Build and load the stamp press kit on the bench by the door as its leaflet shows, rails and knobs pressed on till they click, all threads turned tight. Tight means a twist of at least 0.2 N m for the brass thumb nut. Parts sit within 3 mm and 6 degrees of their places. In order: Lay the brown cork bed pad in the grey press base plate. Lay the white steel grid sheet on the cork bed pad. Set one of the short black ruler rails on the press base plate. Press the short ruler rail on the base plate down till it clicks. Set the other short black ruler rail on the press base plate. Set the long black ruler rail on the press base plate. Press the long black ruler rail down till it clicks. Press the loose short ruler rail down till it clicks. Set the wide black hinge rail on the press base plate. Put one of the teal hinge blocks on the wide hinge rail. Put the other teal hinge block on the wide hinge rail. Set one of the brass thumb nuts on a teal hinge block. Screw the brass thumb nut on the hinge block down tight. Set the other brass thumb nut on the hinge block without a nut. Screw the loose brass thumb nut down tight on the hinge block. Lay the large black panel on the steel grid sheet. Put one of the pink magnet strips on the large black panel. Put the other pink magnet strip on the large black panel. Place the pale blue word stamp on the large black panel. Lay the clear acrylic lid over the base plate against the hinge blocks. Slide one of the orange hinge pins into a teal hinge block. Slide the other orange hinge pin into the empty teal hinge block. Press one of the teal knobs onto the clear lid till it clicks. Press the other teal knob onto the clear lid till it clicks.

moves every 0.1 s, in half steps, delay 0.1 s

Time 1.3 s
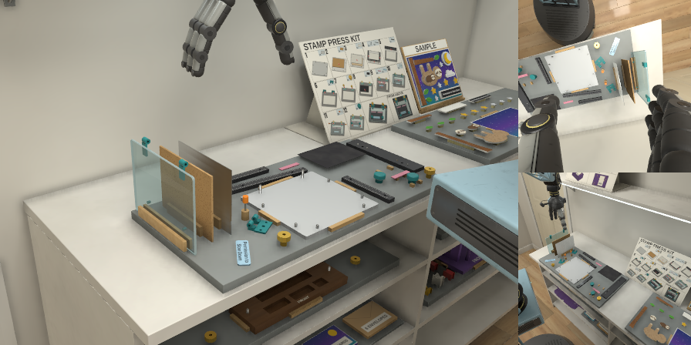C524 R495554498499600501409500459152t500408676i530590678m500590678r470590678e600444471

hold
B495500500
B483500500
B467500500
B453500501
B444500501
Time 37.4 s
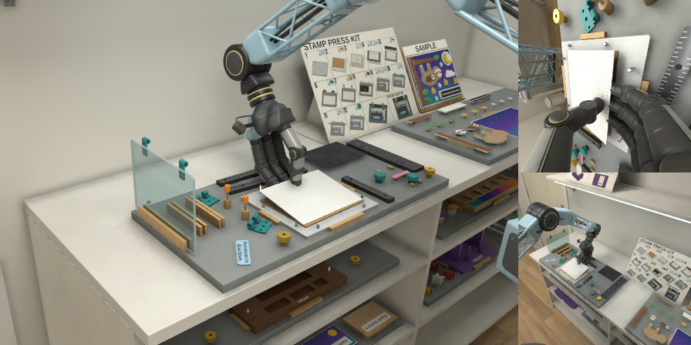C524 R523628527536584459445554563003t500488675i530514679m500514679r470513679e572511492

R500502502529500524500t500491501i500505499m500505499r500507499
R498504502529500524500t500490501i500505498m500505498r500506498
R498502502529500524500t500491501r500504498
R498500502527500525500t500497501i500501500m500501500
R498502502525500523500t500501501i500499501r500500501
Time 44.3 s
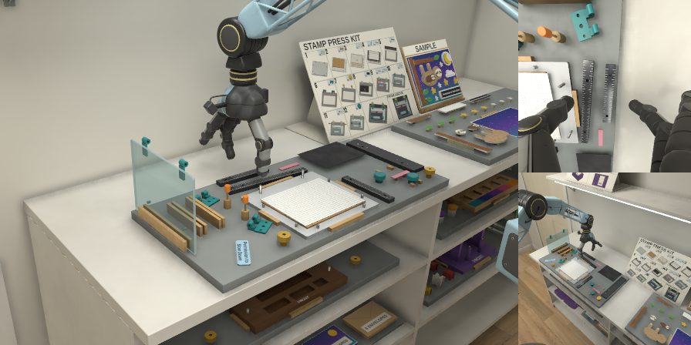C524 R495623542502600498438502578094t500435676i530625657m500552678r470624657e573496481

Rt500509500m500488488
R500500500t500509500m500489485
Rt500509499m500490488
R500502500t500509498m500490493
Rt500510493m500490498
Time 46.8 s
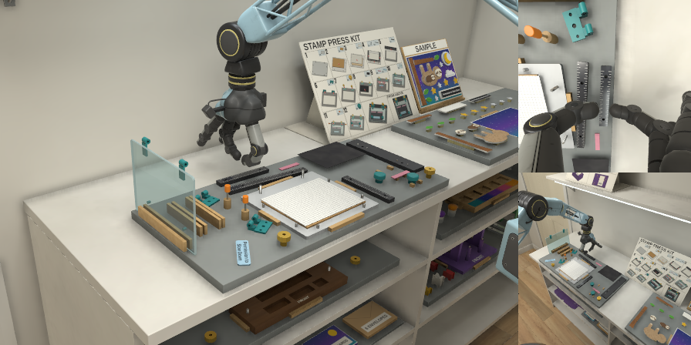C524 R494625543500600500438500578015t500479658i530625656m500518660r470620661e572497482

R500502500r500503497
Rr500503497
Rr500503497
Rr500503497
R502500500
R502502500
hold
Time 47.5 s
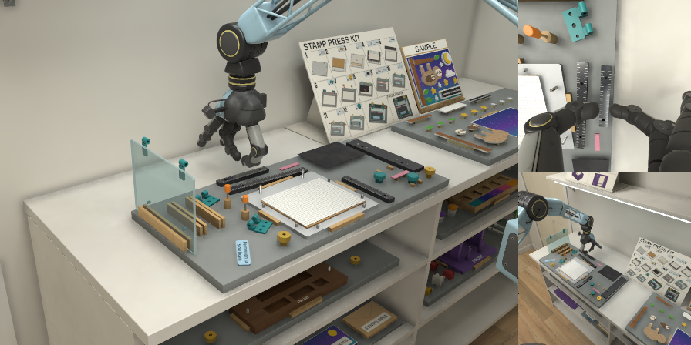C524 R494626543500600500438500578015t500480658i530625656m500518660r470616665e572498482

Rr500506495
R500500500
R500502500
Rr500505496
R500502500r500505496
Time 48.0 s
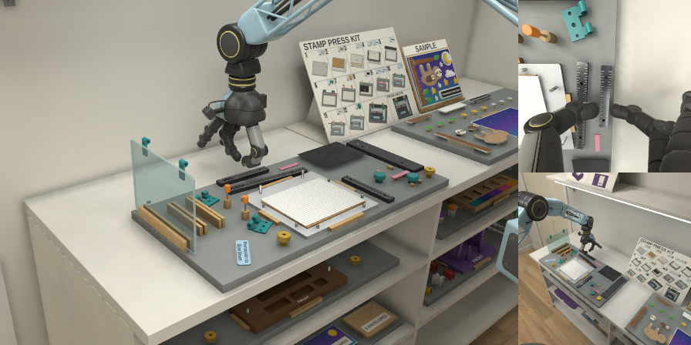C524 R494626543500600500438500578015t500480658i530625656m500518660r470618663e572498482

R500504500r500505496
R500508500r500504496
R500512500
R502514500
R502514500
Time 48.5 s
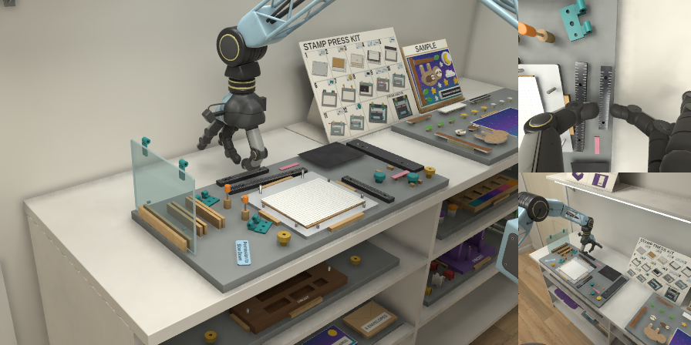C524 R494628543500600500438501578015t500480658i530625656m500518660r470624658e571499482

R500510500
hold
hold
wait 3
R500504500502500500500
R500510500502500502500
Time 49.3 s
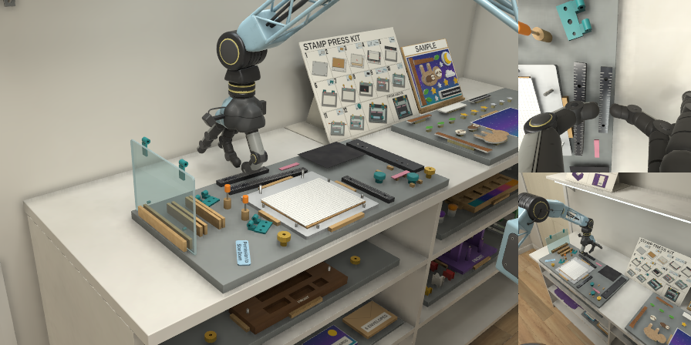C524 R494630543500600500438500578015t500480658i530625656m500518660r470624657e571500483

R500518500
R502522502
R500518500
R500512500
R500506500
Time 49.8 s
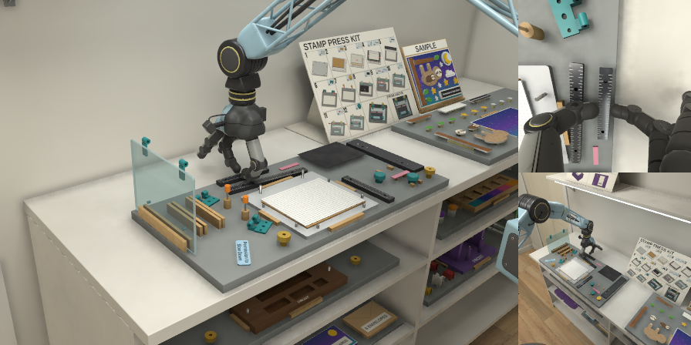C524 R494634543500600500438499578015t500480658i530625656m500518660r470624657e570501483

hold
R500500500
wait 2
Rt500503500m500497500
Rt500505500m500495500
hold
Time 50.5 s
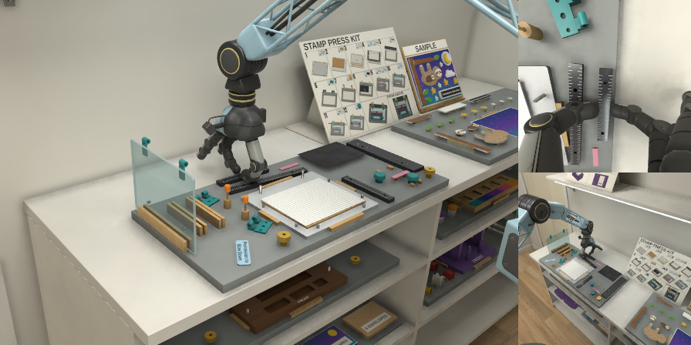C524 R494635543500600501438499578015t500480658i530625656m500518660r470624657e570502483

Rt500499500m500499500
Rt500501498i500496504m500496497r500497503
Ri500493506r500493506
Rt500503499i500493506m500495498r500493506
Rt500503499i500493506m500496498r500492506
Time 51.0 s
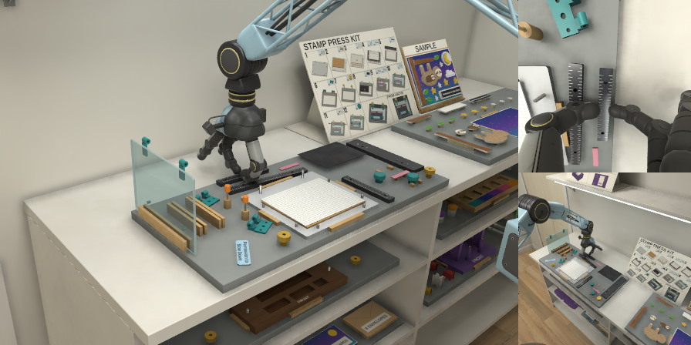C524 R494635543500600501438499578012t500481658i530622659m500516660r470622659e570502483

Ri500492506r500492506
Rr500492506
Ri500497502r500492505
Ri500497502
R500496500i500497502r500496502
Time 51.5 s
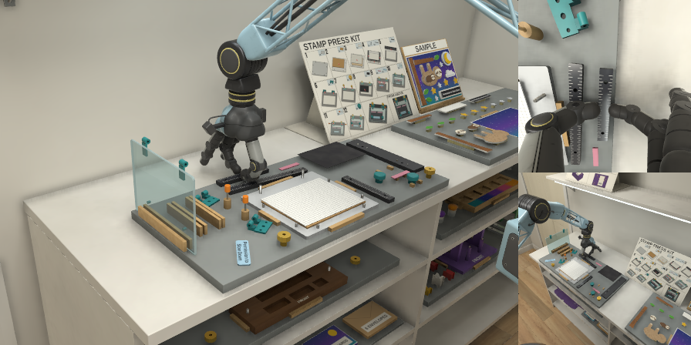C524 R494635543500600501438499578012t500481658i530612667m500516660r470610668e570502483

R500490500
R500472500i500497502r500498501
R502454498502498500500
R506436487502488500500
R513430474500474500500
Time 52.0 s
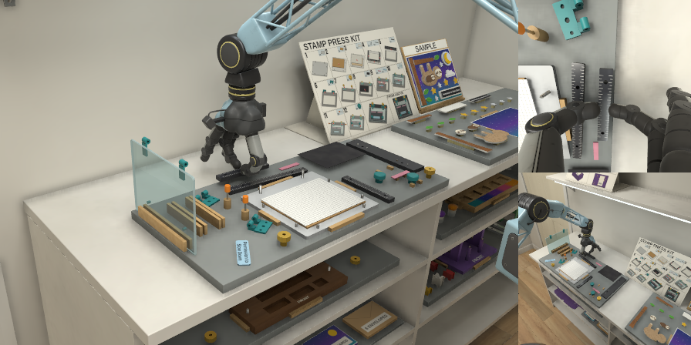C524 R494630543500600501438499578012t500481658i530609669m500516660r470606670e571499482

R522440455498456500500
R532458435498438500500
R540480416500420500500
R544492406500410500500
R548498401500404498500
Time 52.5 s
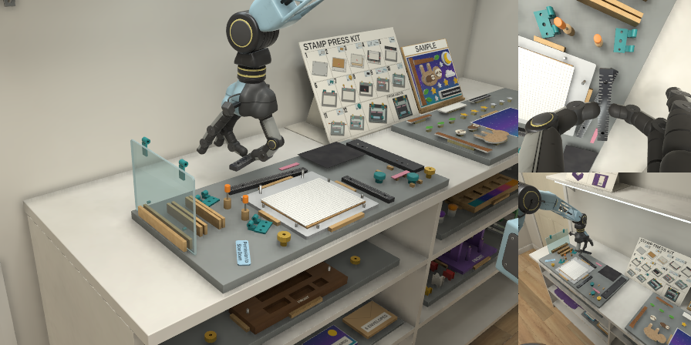C524 R500618530499600501411498545012t500481658i530608670m500516660r470605671e581484477

R548500401498404498500
R548500401498404498500
R546504405498408498500
R540516416498420498500
R532532433498436498500
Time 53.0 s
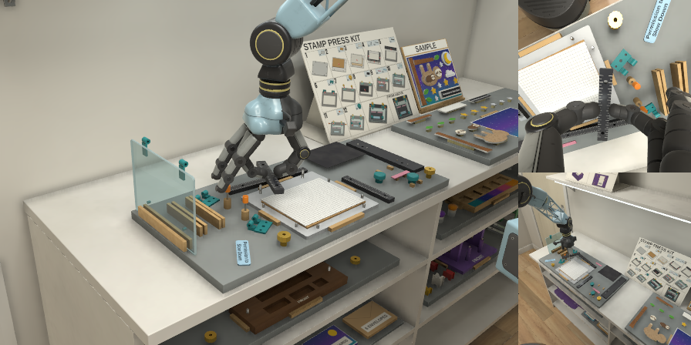C524 R512618506499600501407499464012t500481658i530608670m500516660r470605671e593472474

R523546457498456500500
R513548474500474500500
R507538489
R501524496
R500512500
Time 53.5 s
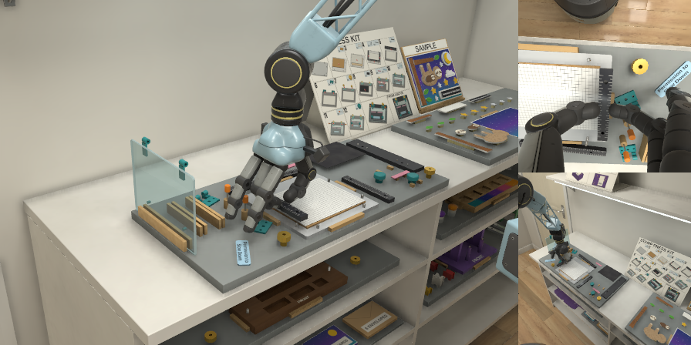C524 R517628495499600501425500434012t500481658i530608670m500516660r470605671e592473476

hold
hold
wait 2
R498504502
R498510502
R498510502
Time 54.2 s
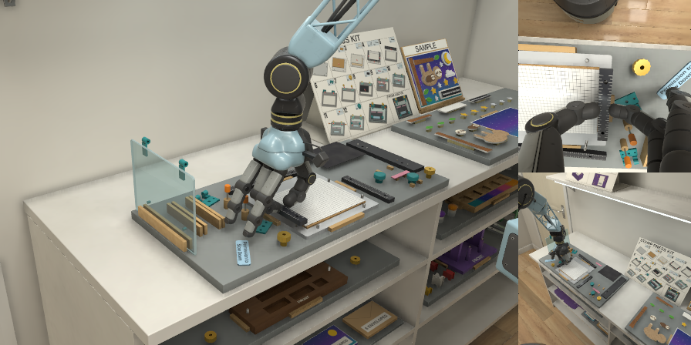C524 R516629495499600501425500434012t500481658i530608670m500516660r470605671e591474476

hold
hold
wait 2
R500502498
R502506498
R502508500
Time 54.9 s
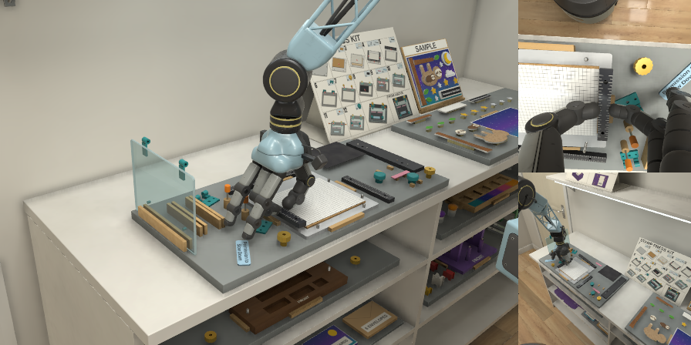C524 R516631495499600501425500434012t500481658i530608670m500516660r470605671e591475477

R502512500
R500512500
R500508498
hold
R500504500
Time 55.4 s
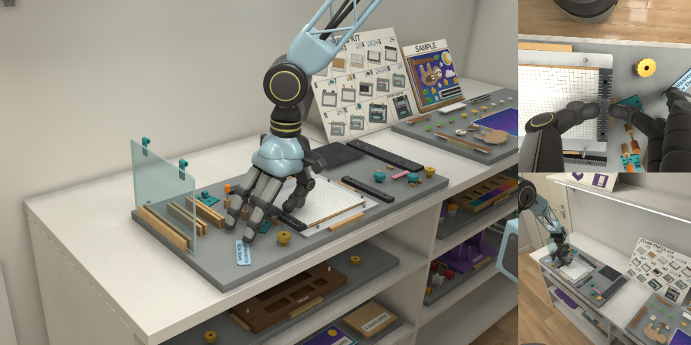C524 R516633495499600501425500434012t500481658i530608670m500516660r470605671e590476477

hold
hold
R500500500
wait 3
R500500500t500504498i500499500m500497500
hold
hold
Ri500498501
Rt500502498i500499501
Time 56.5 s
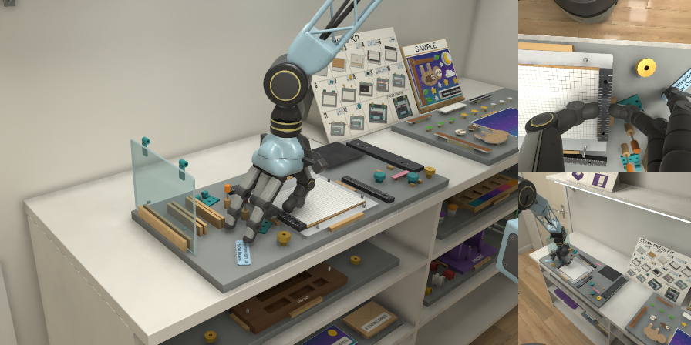C524 R516633495499600501425500434012t500481658i530607670m500516660r470605671e590476477

Rt500501500m500499500
Rt500499500i500501500m500501500
hold
Rt500498500m500502500
Rm500502500
Rt500497500m500502500
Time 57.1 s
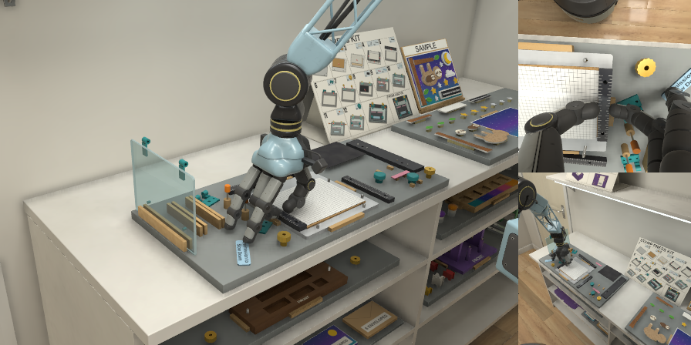C524 R516633495499600501425500434014t500480658i530607670m500517660r470605671e590476477

Rt500499500i500506495m500502500r500507496
Ri500511492r500512492
Ri500513491r500515490
R500498500i500511491r500512491
R500490500i500507494r500508494
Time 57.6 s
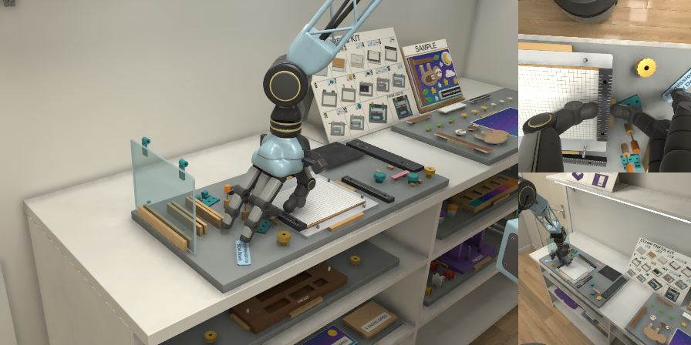C524 R516633495499600501425500434018t500478658i530614665m500519660r470613666e590476477

R498484498498498500500i500505496r500504496
R485486494493500505500r500503498
R473496491489500509500
R479506497r500503497
R492512497r500502498
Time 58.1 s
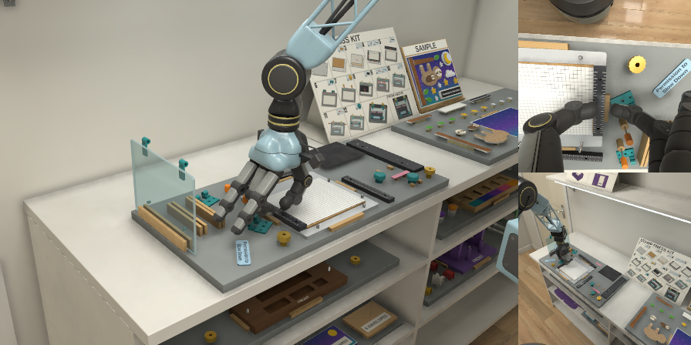C524 R513630494496600497425495434018t500478658i530625657m500519660r470623659e592476479

R500516498r500501499
R500520500
R500524500
R498526498498500502500
R498524496t500498504
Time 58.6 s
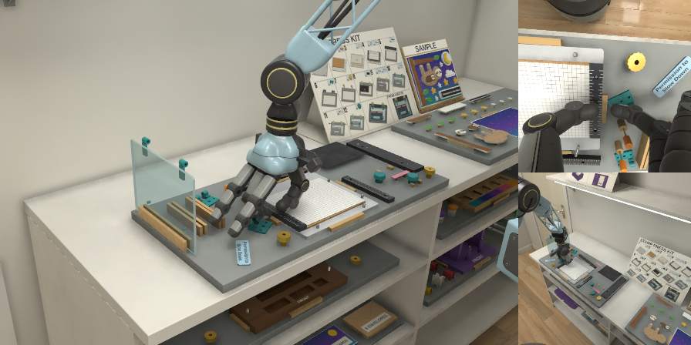C524 R513632494495600496425494434017t500480655i530625657m500519660r470625657e591478481

hold
Rt500497507
Rt500496507
Rt500496508
Rt500495509
Rt500493510m500501500
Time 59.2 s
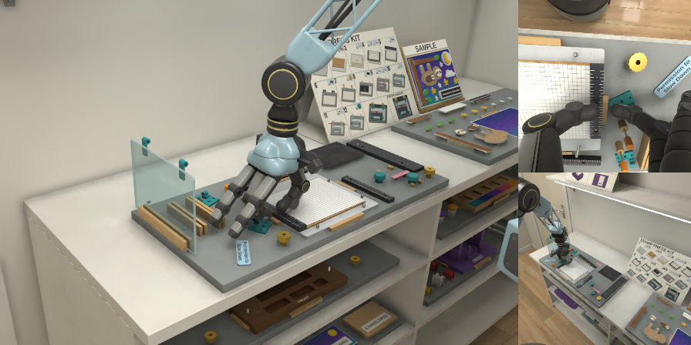C524 R513633495495600496425494434016t500480654i530625657m500519660r470625657e591478481

R496518497t500488510m500505500
R496514497t500483509m500508500
R502504502496494501500t500478508m500510500
R513494510498486502500t500477508
R534486528501468504500t500478506
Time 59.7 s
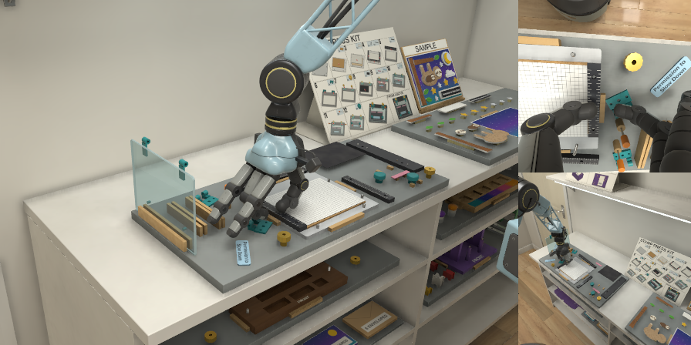C524 R512632494495600496426494433028t500475658i530625657m500526660r470625657e591478480

R552482544503448506500t500483504
R566484556505432507500t500501498
R570490561505424507500t500509495
R572496561505422507500t500511495
R570500561503422508500t500508497
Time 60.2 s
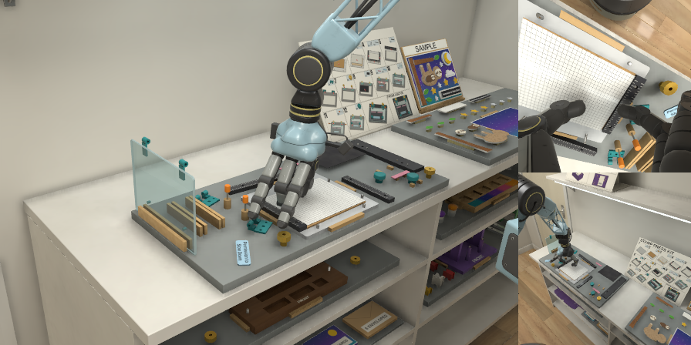C524 R525628505493600497463495407048t500459661i530625657m500530660r470625657e606475489

R570502559503424510500
R568502560503426510500
R566502558501428510500t500501500
R564502556501430508500
R559506553499436508500
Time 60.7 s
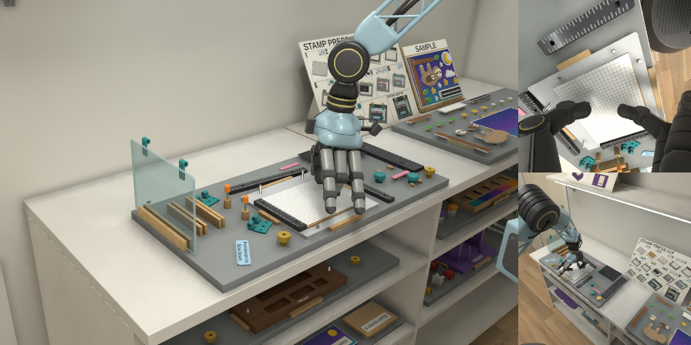C524 R542628520488599494528498404040t500467658i530625657m500530660r470625657e631480505

R552510546499442508500
R537512534499458506500
R521510520500478502500
R507508505500492500500
R500504500
